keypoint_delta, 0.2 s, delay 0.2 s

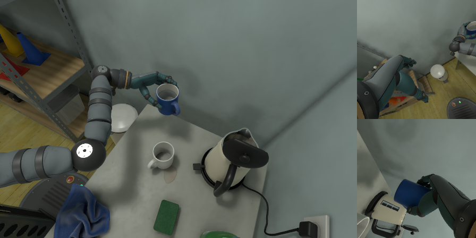R -10 495 409, 77 38 -51, 56 0 83, 70, tips 17 7 125, 21 91 125, 4 92 125, -13 91 122, -27 91 109. L -456 206 386, 0 100 0, -45 0 -90, 96, tips 15 12 123, 21 -106 124, 4 -106 125, -13 -107 122, -28 -104 102. Camera 707, 6 84 55, 100 -7 0

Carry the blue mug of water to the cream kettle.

R568452450527500528497499510t496547488i500474498m500485498r500492500l501500500 L500500500500500500500500500
